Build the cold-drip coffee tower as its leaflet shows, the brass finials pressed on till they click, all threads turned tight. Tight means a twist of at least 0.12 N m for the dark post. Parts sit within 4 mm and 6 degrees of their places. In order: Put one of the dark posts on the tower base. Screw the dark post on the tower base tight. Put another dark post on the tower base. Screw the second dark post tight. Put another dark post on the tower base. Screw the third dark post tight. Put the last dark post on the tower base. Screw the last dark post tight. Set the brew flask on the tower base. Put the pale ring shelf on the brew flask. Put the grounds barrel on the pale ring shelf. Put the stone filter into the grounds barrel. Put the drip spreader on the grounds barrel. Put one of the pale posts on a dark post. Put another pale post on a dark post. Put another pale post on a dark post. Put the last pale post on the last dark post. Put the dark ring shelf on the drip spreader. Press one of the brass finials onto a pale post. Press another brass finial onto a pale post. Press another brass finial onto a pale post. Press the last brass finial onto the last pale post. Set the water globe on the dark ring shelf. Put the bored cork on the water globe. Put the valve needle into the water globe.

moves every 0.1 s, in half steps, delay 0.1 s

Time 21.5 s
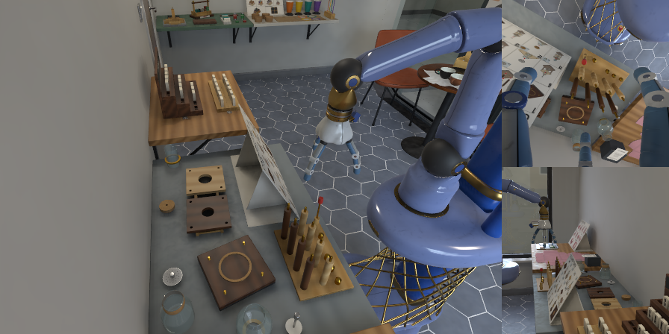C540 R554626405500600500520500402142t500418647i571541647m429541647e631539411

hold
R500494500
R500480500e500482500
R500464500e500464500
R500454500e500454500
R500450500e502456500
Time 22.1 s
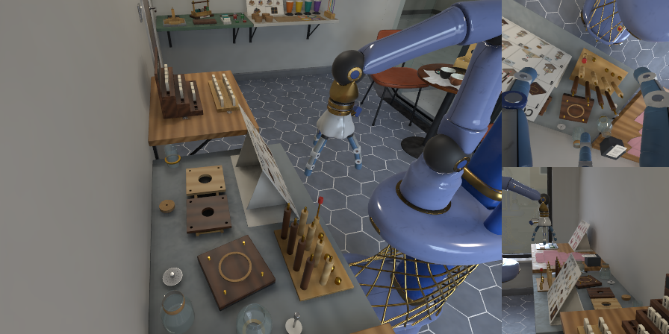C540 R554620405500600500520500402142t500418647i571541647m429541647e631533411

R500454500e502458500
R500466500e498460500
R500484500e496472500
hold
hold
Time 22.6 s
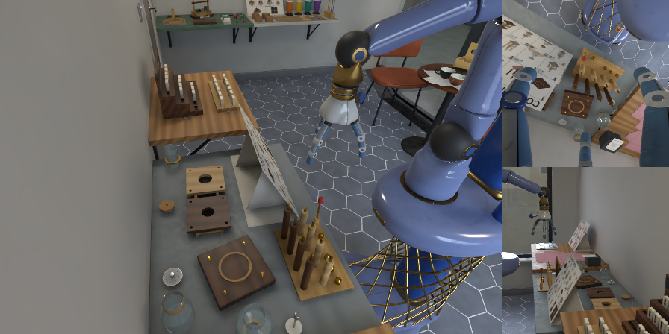C540 R554613405500600500520499402142t500418647i571541647m429541647e631525411

hold
hold
hold
B503495500
B508486500
B515475500
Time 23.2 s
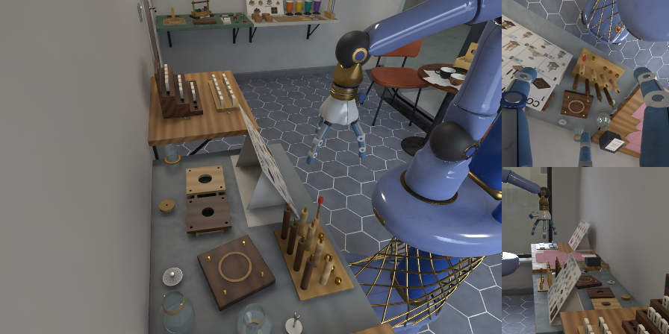C540 R554612406500600500520500402142t500418647i571541647m429541647e629525413

B521466500
B526458501
B529451501
B532446501
B534444501
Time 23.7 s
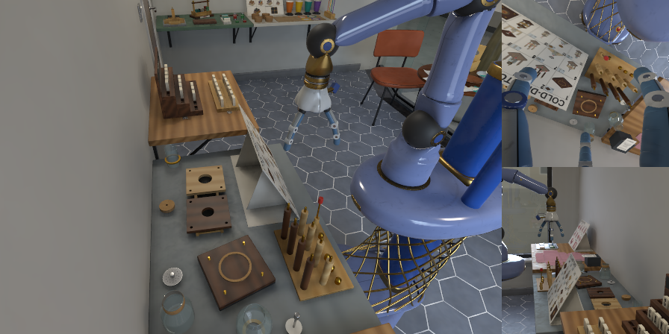C540 R537612424500600500520500402142t500418647i571541647m429541647e611525433

B533445501
B532447500
B529451500
B525458501
B520467501
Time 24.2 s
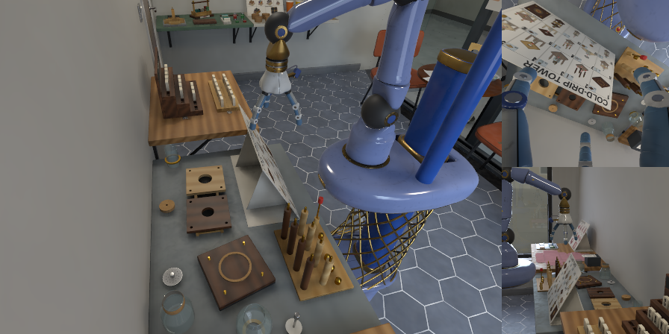C540 R514613448500600499520499402142t500418647i571541647m429541647e590525456

B514477500
B507488500
B506494500
B512493500
B523488500
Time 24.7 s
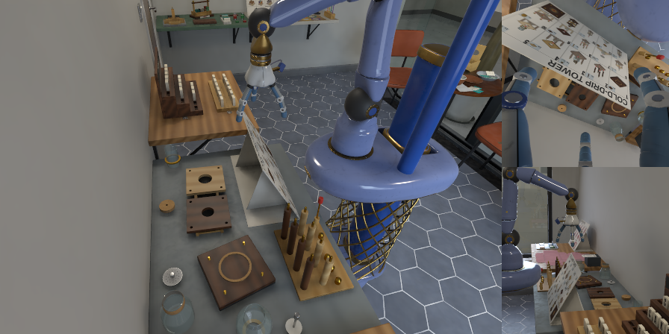C540 R507612455500600500520500402142t500418647i571541647m429541647e582525462

B530484500
B532482500
B529484500
B522489500
B511494500
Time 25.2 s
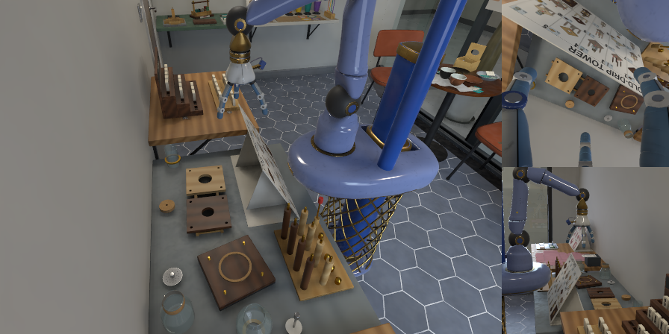C540 R490613461500600499520499402142t500418647i571541647m429541647e566525467

hold
hold
hold
hold
hold
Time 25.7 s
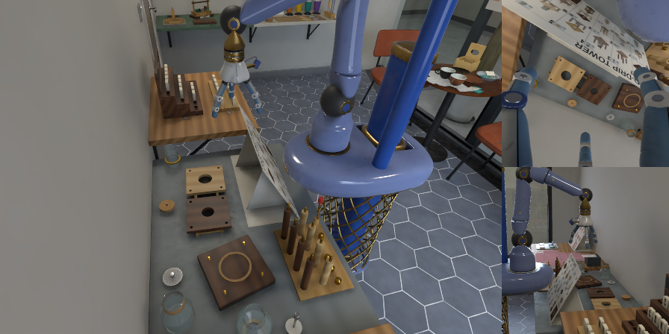C540 R489612461500600500520499402142t500418647i571541647m429541647e565525467

hold
hold
R505494492500494500500
R513488483500486500500t500503500i498499500m502499500
R516488475500482500500t500508500i493496500m507496500
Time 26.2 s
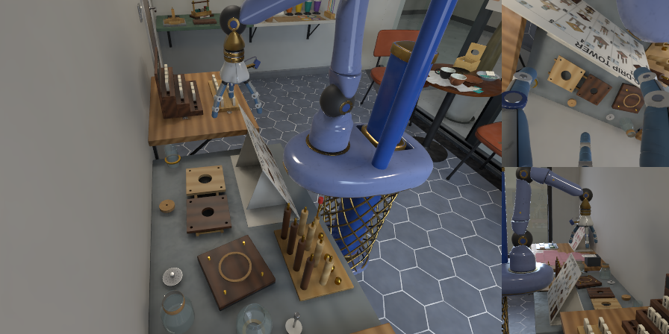C540 R489612460500600500523500403142t500418647i571541647m429541647e567525467

R518494471500480500500t500512500i490494500m510494500
R525504460500472500500t500511500i491495500m509495500
R532514449500464500500t500508500i491495500m509495500
R536520445500462500500t500506500i491495500m509495500
R536520443498462498500t500505500i491495500m509495500
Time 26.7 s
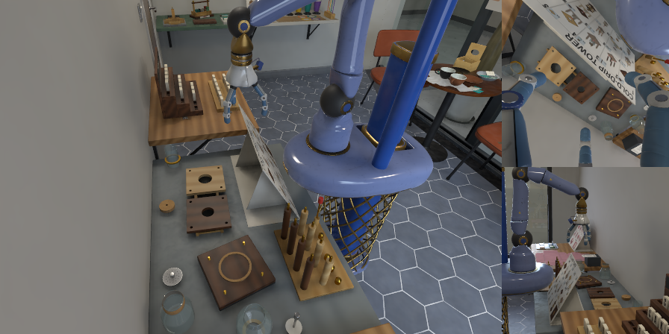C540 R496613449500600500547500412118t500433647i558533647m442533647e571525468

R534520443498464498500t500505500i491495500m509495500
R532522441498466500500t500506500i491495500m509495500
R532522441498466500500t500507500i491495500m509495500
R532522441500468500500t500508500i490494500m510494500
R530524442500470500500t500508500i490494500m510494500
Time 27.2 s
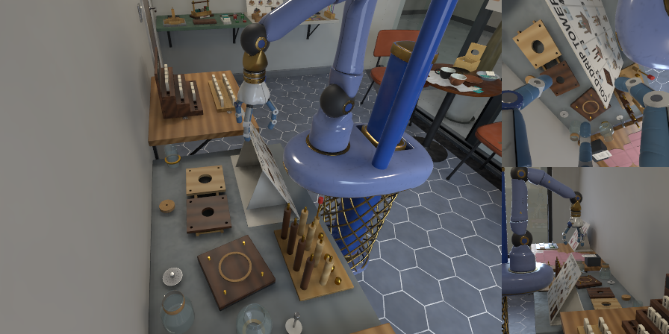C540 R505618434500600500573500432092t500442647i545526647m455526647e572525467

R528524442498472500500t500508500i490494500m510494500
R528526442498472500500t500508500i490494500m510494500
R530526442498472498500t500509500i489494500m511494500
R530528442498472498500t500512500i489494500m511494500
R530528442498470500500t500512500i490494500m510494500
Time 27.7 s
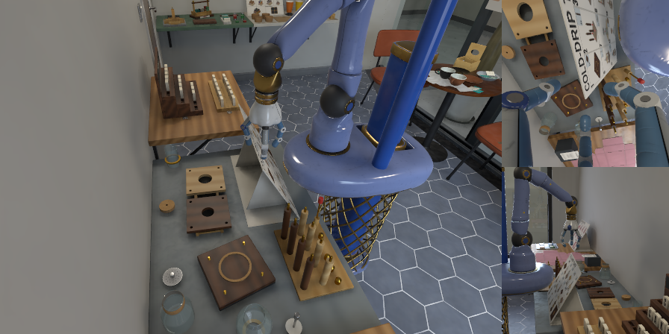C540 R513625418501600500589499454061t500455647i530517647m470517647e567525463

R532530445498470500500t500513499i495497499m505497499
R532532447498472500500t500513499i496498499m504498499
R532534447498472500500t500504499i494496498m506496498
R532534449500472500500t500512496i481489492m519489492
R532536451500472500500t500503500i500500501m500500501
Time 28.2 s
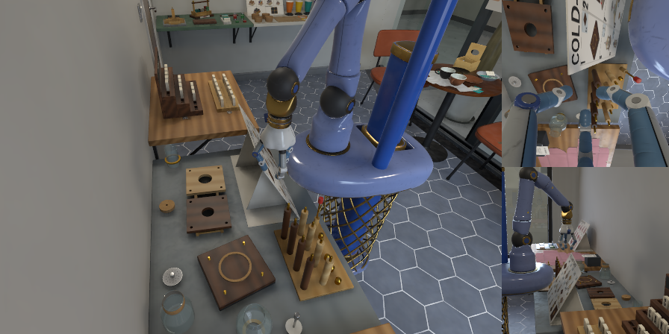C540 R521634404500600500598499479035t500471646i520512646m480512646e562526455

R532538451498470500500t500507499i495497498m505497498
R533538453498470500500t500499502i510506504m490506504
R533538455498472500500
R533538455498472500500
R531536458498474500500
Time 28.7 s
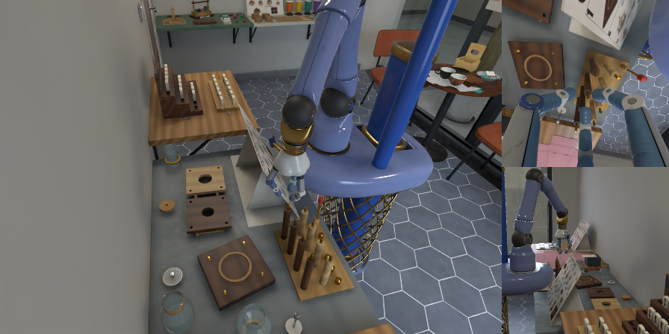C540 R529644391500600500600500506031t500476646i520512646m480512646e556529445

R524534468498480500500
R517532481498488498500
R509530489498492500500
R506526494500496500500
R504516496500498500500
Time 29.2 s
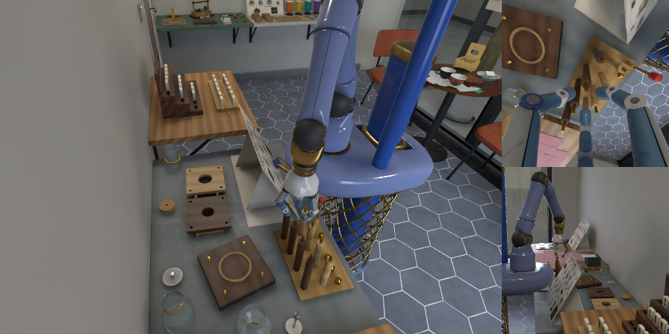C540 R534653384501600499598500520034t500475646i522513647m478513647e552533438

hold
hold
hold
hold
R498518504
R499538508502500500500
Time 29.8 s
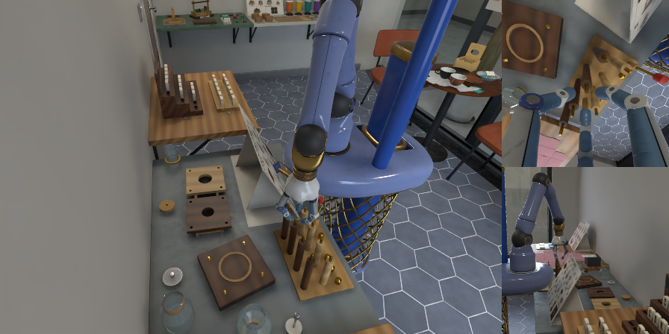C540 R535655384501600499598500520034t500475646i522513647m478513647e551533437

R498550506
R498552502
R500548500
R500538500t500502500i497498500m503498500
R500522500t500504500i496497500m504497500
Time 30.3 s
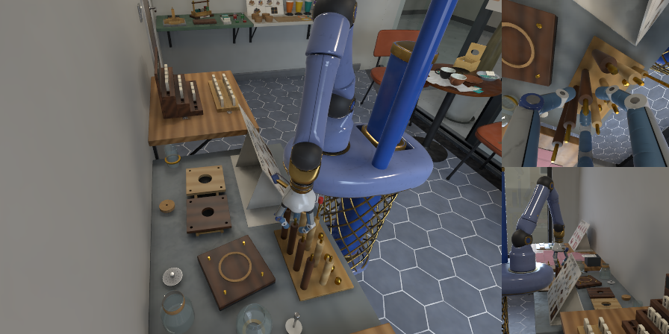C540 R534668385501600501598499521034t500475646i522513647m478513647e546539428

Ri495497500m505497500
Rt500504500i495497500m505497500
Rt500504500i495497500m505497500
Rt500504501i495497500m505497500
Rt500504501i495497500m505497500
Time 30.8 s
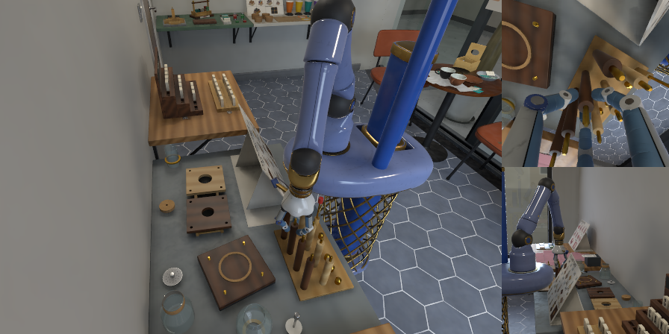C540 R534670385501600500598499520021t500481646i516509647m484509647e545539428

Rt500501500i497499499m503499499
Rt500506497i491495495m510495495
Rt500511494i484491490m516491490
R500496500t500515492i480489487m520489487
R500476502
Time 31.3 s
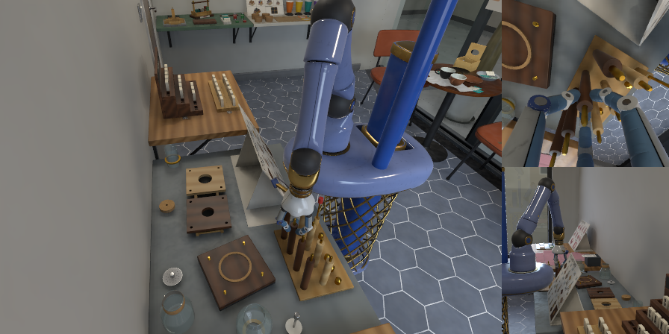C540 R534669385501600500598499520017t500483646i514507647m486508647e546539428

R496456500
R470450496500494500500e506484528
R439456491500488500500
R406472483500480500500
R384484481500476500500
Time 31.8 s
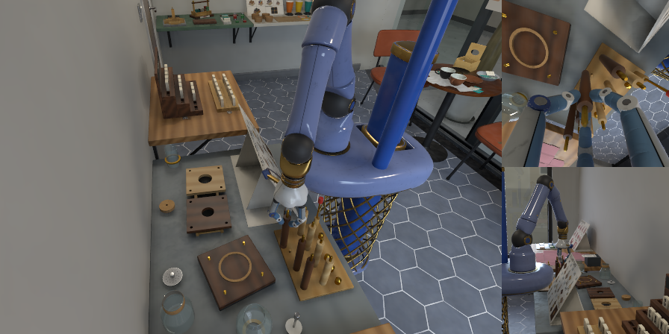C540 R523659383501600500596499529016t500483646i514507646m486508647e544537434

R374492480500474500500
R374492480500474500500
R374492482500474502500
R376492481500474502500e441546489
R378492481500474502500e443550486
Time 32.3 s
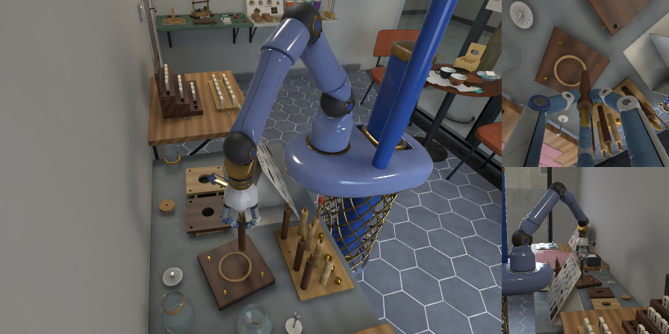C540 R489656378502600501586498551016t500483646i514507646m486508647e526547432

R386496481498476502500e445554488
R417512486498482502500
R453526492498490502500
R482520495
hold
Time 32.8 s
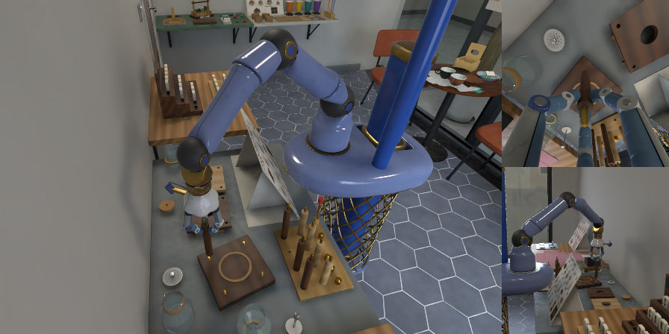C540 R470660375502600500578499562016t500483646i514507646m486508647e515559430

R500500500500500502500
R502500500i481491489
hold
R502504500
R502508500498500500500
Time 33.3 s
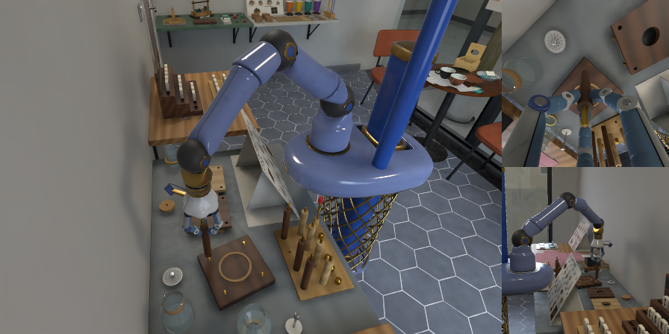C540 R471660375501600500578499562016t500483646i514507646m486508647e516559430

R502512500
R502510500e490506507
R500510500
R500512500
R500512500
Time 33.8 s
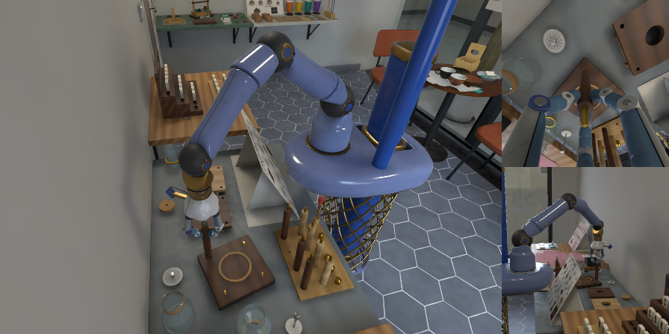C540 R471663375501600499578500562016t500484646i514507646m486508647e514560430

R500510500
R500510502
R500508500
R500498500
hold
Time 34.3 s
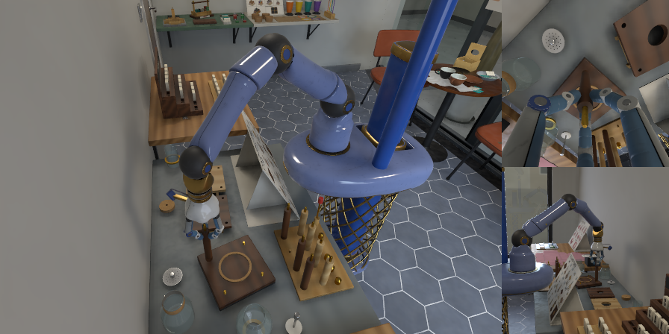C540 R471664375501600499578500562016t500484646i514508646m486508646e513561430

hold
hold
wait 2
R500500500500520500500t500513493m518489489
R500500500500564500500i482491490m517490490
R500502500500598500500
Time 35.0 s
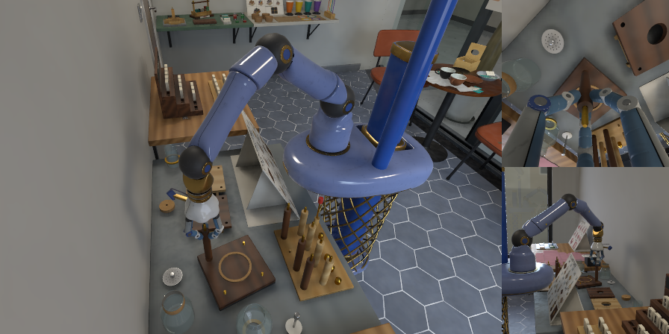C540 R471665375501600499585500553016t500484646i514507646m486508646e514560429

R500502500500610500500t500512494i483492491
R500502500500612500500
R500500500500612500500m516490490
R500502500500612500500
R500502500500610500500
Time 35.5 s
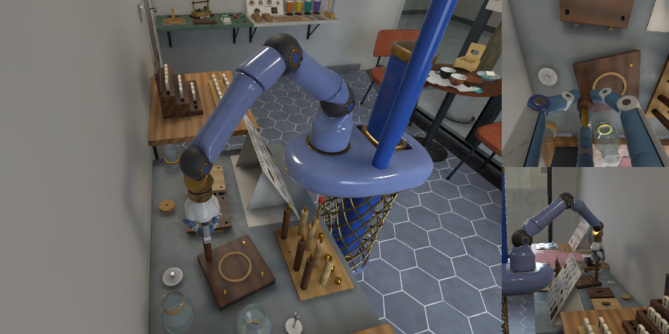C540 R471665375501600499590499456016t500483646i514507646m486508646e520559424

R500502500500610500500
R500502500500610500500
R500502500500612500500
R498500500500612498500
R500500500500612498500
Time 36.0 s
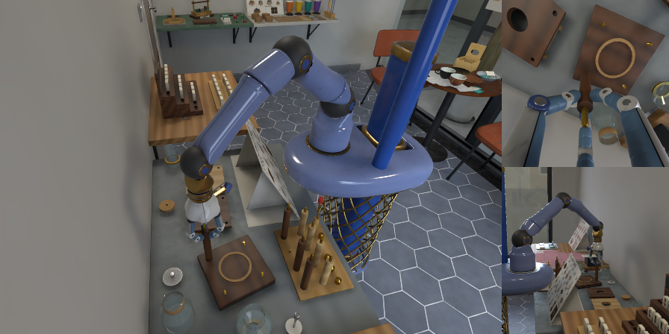C540 R471665375500600499508499400016t500484646i514507646m486508646e525559418

R500502500500610500500
R500502500500610500500
R500502500500612500500
R500502500500590500500
R500502500500546500500
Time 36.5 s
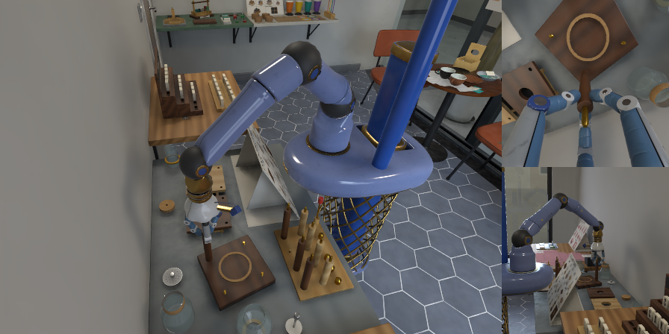C540 R471665375501600499420500440016t500484646i514507646m486508646e529561413

R500502500500514500500
hold
hold
R500502502500518500500
R500500502500560500500
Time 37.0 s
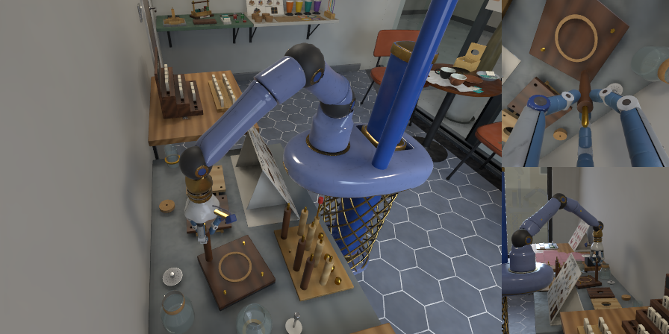C540 R471665375501600499412500453016t500484646i514507646m486508646e530561412

R500500502500594500500
R500502502500608500500
R502502500500610500500i483493491m516490491
R502502500500610500500
R502502500500610500500
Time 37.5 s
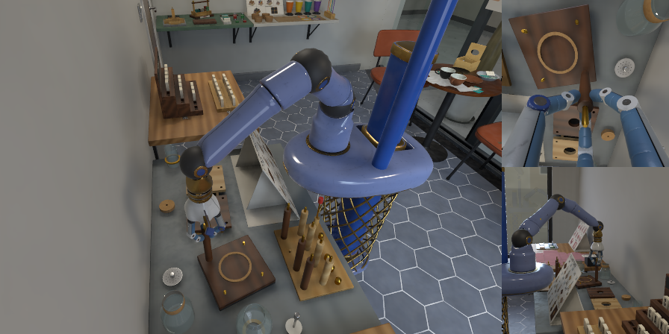C540 R471665375500600499408501539016t500484646i514508647m486508646e534563407

R502502502500608500500
R500502502500610500500
R502502500500610500500
R502502500500608500500
R502502500500608500500
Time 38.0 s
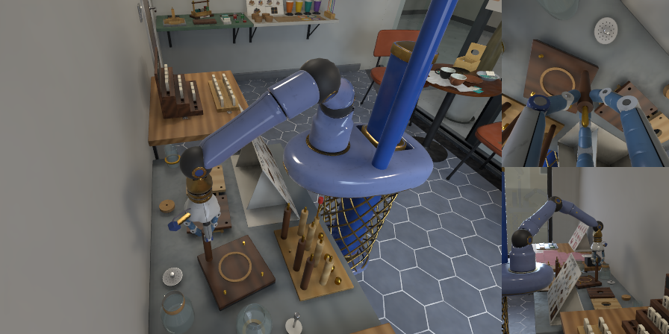C540 R471665375500600499484501599016t500484646i514508647m486508646e539567402

R502502500500610500500
R502502500498610500500
R502502500498610500500
R502502500500608500500
R502502500500588500500
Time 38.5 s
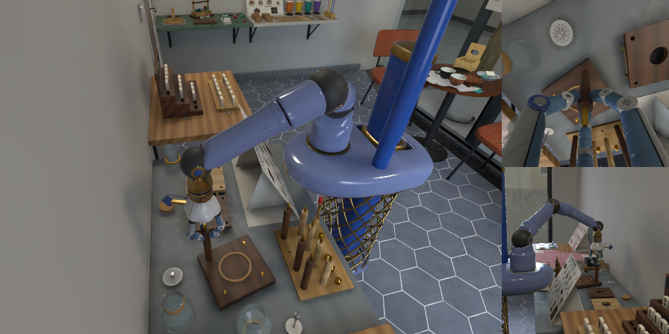C540 R471665375500600499575501566016t500484646i514508647m486508646e542571397

R502500500500546498500
R502500500500514498500
hold
hold
R500500500500496500500t500507497i490496495m509495495
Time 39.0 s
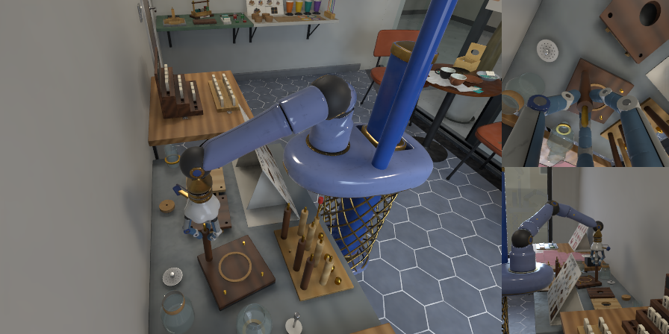C540 R471665375501600499592500540016t500483646i514507647m486508646e543572397

R500500500502492500500t500501500i499500500m501499500
R500500500502488498500t500499500i501500500m499500500
R500500500500478498500t500498500i501501500m499501500
R500500500500442500500t500498499i502501499m499501499
R500500500500404500500t500498500m498502500
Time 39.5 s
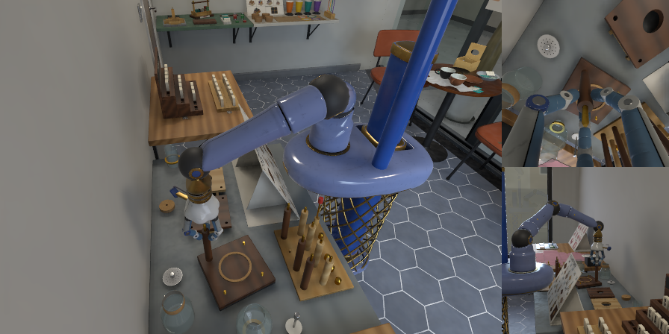C540 R471665375501600500580499560021t500481646i516509647m484508647e542572398

R500498500498384500500t500496500i504501500m497502500e487482515
R500498500498380500500t500498500i503501500
R500498500500382500500t500499500i503502500m497502500
R500500500500382498500
R498500500500380498500t500499500
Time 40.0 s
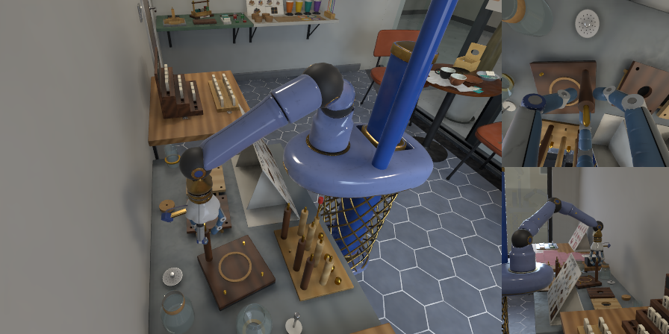C540 R471665375501600500485500599028t500478646i520511646m481511647e537567403

R500498500498380500500
R500498500498382500500
R500500502500382498500
R500500500500380498500e481490519
R500500500500380500500
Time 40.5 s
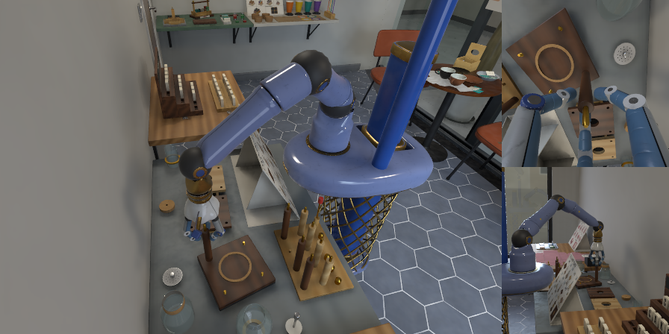C540 R471665375501600500405501530030t500477646i520511646m480511647e532563409

R500498500500382500500
R500498500498382498500
R500500502500382498500
R500500502500382498500
R500498500500380500500
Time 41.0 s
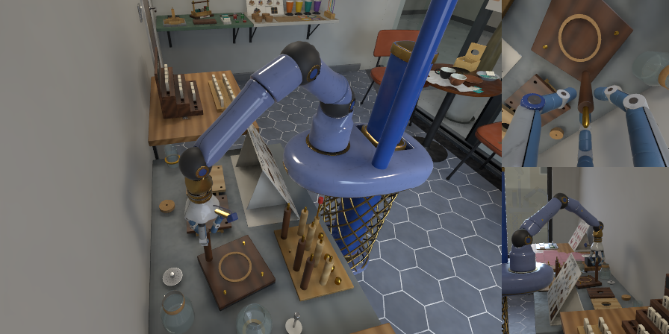C540 R471665375501600500430501429030t500477646i520511646m480511647e526560415

R500498500498380500500e482496521
R500500500500382498500
R500502500500382498500
R500500500500382498500
R502500500498382500500
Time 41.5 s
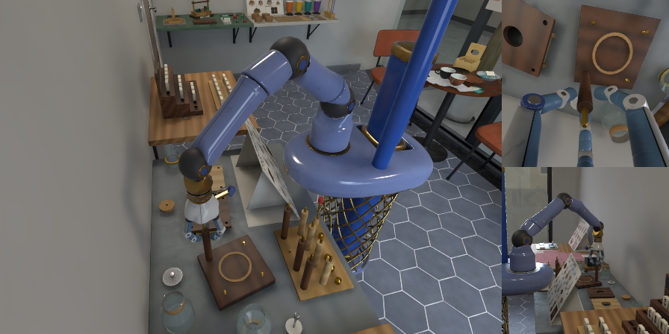C540 R471665375502600500532500405030t500477646i520511646m480511647e521560422

R502500500498380500500
R500500500500380500500
R500500500500382500500
R500500500500382500500t500502500i499499500m501499500
R500498502498382498500i496498498m504498498e481506519
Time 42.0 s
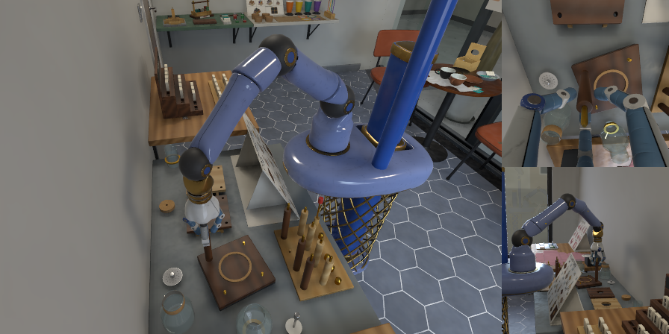C540 R471665374501600500599499486030t500477646i520511646m480511647e514561428

R500498502498382498500t500501500i499499500m501499500
R500500500498380500500t500502499i496498498m505498498
R500502500500390500500t500507497i491495496m509495496
R500500500500430500500t500501500i499500500m501500500e481510519
Rt500503499i496498499m504498499
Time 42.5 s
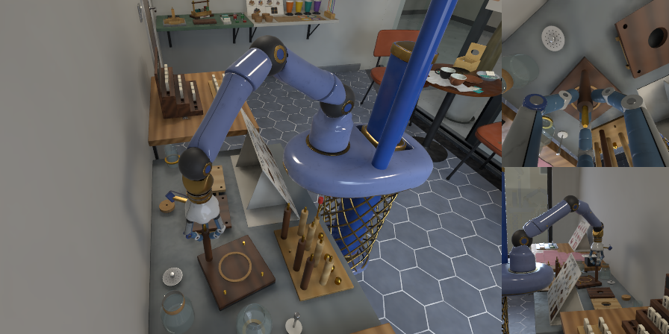C540 R471665375501600500569499573019t500482645i515509645m486508644e509563434

Rt500496502i504502502m495503502
Ri504501502m495503502
Rt500498501i502500501m499501501
R500498500500502500500t500505498i494496497m507496497
R500496500500504500500t500511495i487492493m515492493
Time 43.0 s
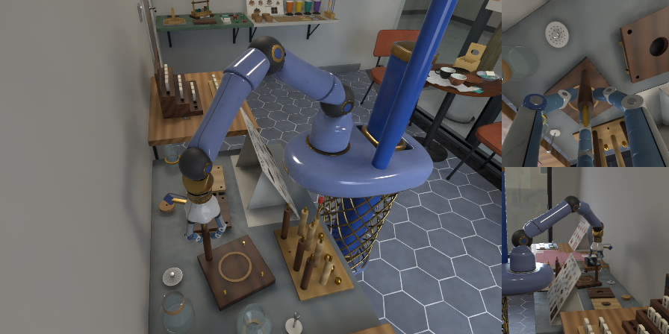C540 R471665375501600500568499573024t500479646i517510646m484509646e509563434

R500498500500506500500t500504501i497498501m502499501
R500498500500516500500t500499501i500500501m499500501
R500498500500554502500t500503498i493497497m505497497
R500502500500596502500t500509495i486493492m513492492
R500502500500616500500t500511494i485493491m514492491
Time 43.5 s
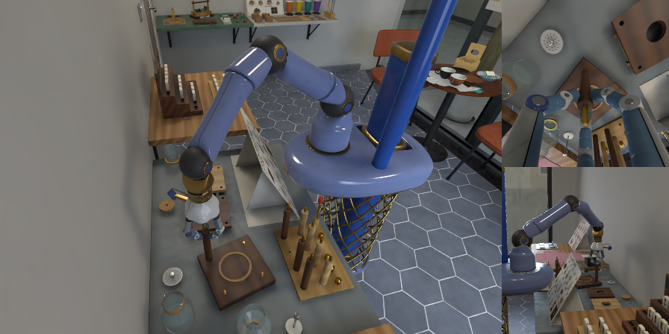C540 R471665375501600500591499541018t500482645i515508645m487508645e511562432

R500500500500620500500t500510496m512492493
R500500500500620500500t500509496i487494493
R500500500500620500500
R500500500502618500500
R500500502502618500500
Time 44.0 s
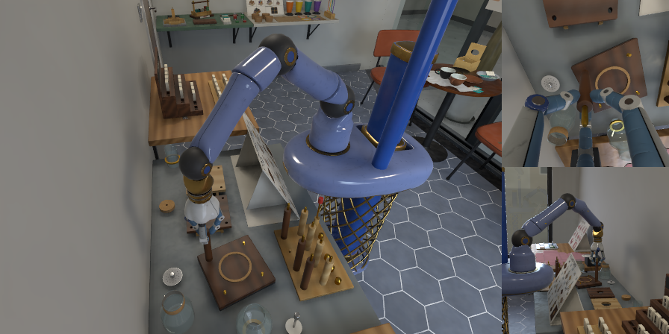C540 R471665374501600500578499437017t500483645i514508645m487508645e517560426

R500500502500620500500
R500500502500620500500e526498472
R500500502502620500500
R500500500502620500500
R502500502500620502500
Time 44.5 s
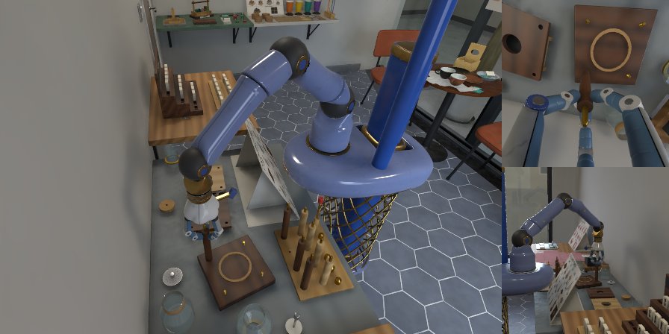C540 R471665375501600500478500402017t500483645i514508645m487508645e523560419

R502500502500620502500
R502500500500620500500
R502500500500618500500
R502500500500618500500
R502500500500620500500
